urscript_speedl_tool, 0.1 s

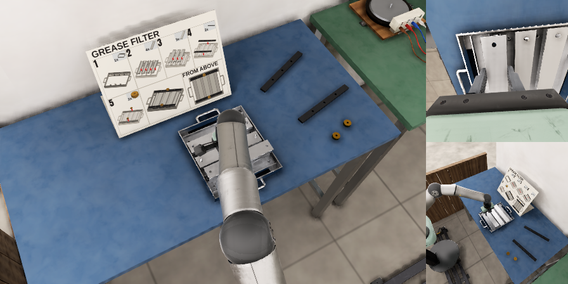R 74 1052 541, 0 100 0, -46 0 89, 39. Base. Camera 1113, 3 86 51, 100 -3 0

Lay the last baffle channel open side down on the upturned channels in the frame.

speedl(in_tool([-0.007, 0.006, 0.053, 0.00, 0.00, 0.00]), a=5)
rq_move(187)
set_base([0.000, 0.000, 0.00])
